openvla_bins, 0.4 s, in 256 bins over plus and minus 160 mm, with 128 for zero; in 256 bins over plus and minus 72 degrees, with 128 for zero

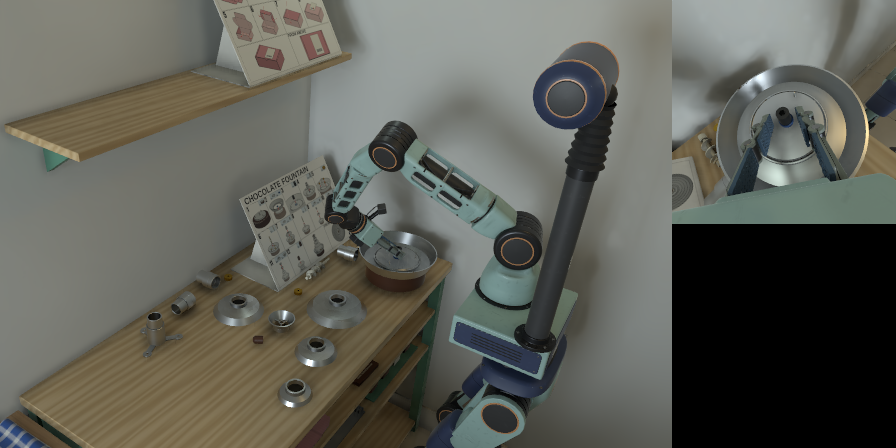R 178 78 1918, 63 43 65, 46 46 -75, 42. Base. Camera 1897, 6 -87 -50

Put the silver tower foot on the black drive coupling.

79 117 91 129 110 119 114 128 128 128
